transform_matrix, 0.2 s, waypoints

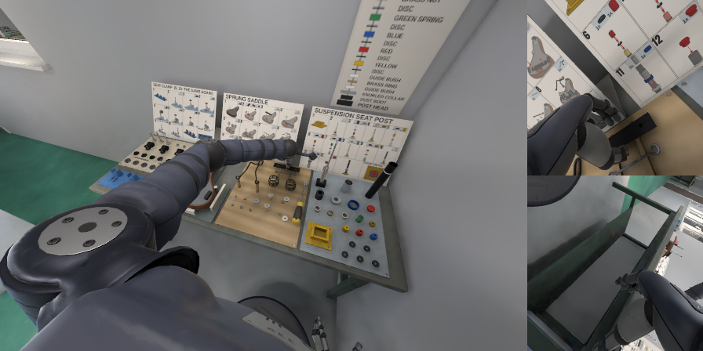R 229 -164 702, 95 -2 -30, -5 98 -22, 96, tips 15 -12 123, 21 106 124, 4 106 125, -13 107 122, -28 104 102. L 716 263 821, 2 8 -100, -96 -27 -4, 40, tips 15 -19 124, 23 -74 125, 6 -75 125, -10 -40 66, -21 -39 60. Head 32 49. Camera 117 41 1448, 56 35 -75, 52 -85 0
right matrix: -0.295 -0.047 0.954 0.229 -0.221 0.975 -0.020 -0.164 -0.930 -0.217 -0.298 0.702; gripper: 0.096; thumb: 0.015 -0.012 0.123; index: 0.021 0.106 0.124; middle: 0.004 0.106 0.125; ring: -0.013 0.107 0.122; little: -0.028 0.104 0.102
left matrix: 0.271 -0.962 0.017 0.716 -0.960 -0.269 0.081 0.263 -0.074 -0.038 -0.997 0.821; gripper: 0.040; thumb: 0.015 -0.019 0.124; index: 0.023 -0.074 0.125; middle: 0.006 -0.075 0.125; ring: -0.010 -0.040 0.066; little: -0.021 -0.039 0.060
head: 0.551 0.849

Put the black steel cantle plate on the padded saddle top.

left matrix: 0.271 -0.962 0.019 0.716 -0.960 -0.268 0.085 0.263 -0.077 -0.042 -0.996 0.808; ring: -0.009 -0.041 0.066
